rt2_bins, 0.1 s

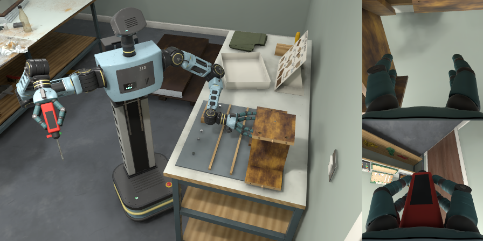R 462 -441 510, 74 -7 -67, 9 100 0, 35, tips 18 -27 129, 19 24 130, -19 25 130, -19 -25 130. L 515 461 170, 65 76 -6, -76 65 7, 112, tips 19 66 132, 19 -66 131, -19 -66 131, -19 66 131. Base. Camera 1469 -397 1277, -68 32 -65, 45 89 -3

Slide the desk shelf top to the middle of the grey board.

0 128 128 128 128 128 128 210 128 128 128 128 128 128 128 128 128 128 128 128 130 155 121 117 151 136 0 128 128 128 128 128 128 128 128 128 128 128 128 128 128 128
